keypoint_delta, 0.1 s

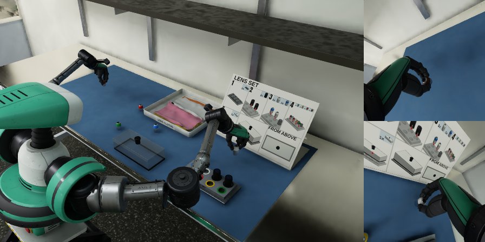R 221 806 1020, 4 100 4, 92 -6 39, 17, tips 15 30 124, 23 62 125, 6 63 125, -10 43 56, -22 42 50. L -443 787 1590, 0 100 5, -23 5 -97, 17, tips 15 -29 124, 23 -60 125, 6 -62 125, -10 -43 56, -22 -42 51. Base. Camera 906, 0 55 83, 100 0 0

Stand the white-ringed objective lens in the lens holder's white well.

R452500478511500504485502493t501511497i499495499m500494498r499500500l501499501 L500500500503499514496500485t502489497i499506498m500506498r500500500l501501501 B500500500
